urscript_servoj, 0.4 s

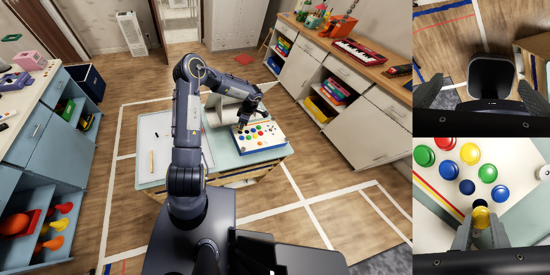R joints 84 36 -57 91 51 61 42, -168 -594 119, 0 0 -100, 31 95 0, 23. L joints -23 17 2 86 -19 86 28, 424 131 377, 0 0 -100, 0 -100 0, 110. Torso joints 474. Base. Head -83 57. Camera -21 -72 755, 7 -55 -83, -99 -12 0
servoj([1.4718, 0.6233, -1.0026, 1.5954, 0.8934, 1.0640, 0.7403]) # right
rq_move(201) # right
servoj([-0.4027, 0.2903, 0.0326, 1.5077, -0.3251, 1.5015, 0.4835]) # left
rq_move(0) # left
set_torso([0.474])
set_base([0.000, 0.000, 0.0000])
set_head([-1.4512, 0.9863])

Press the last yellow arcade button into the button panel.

servoj([1.4777, 0.6347, -0.9935, 1.5978, 0.9048, 1.0503, 0.7336]) # right
rq_move(255) # right
set_base([0.000, 0.000, -0.0002])
set_head([-1.4488, 0.9864])
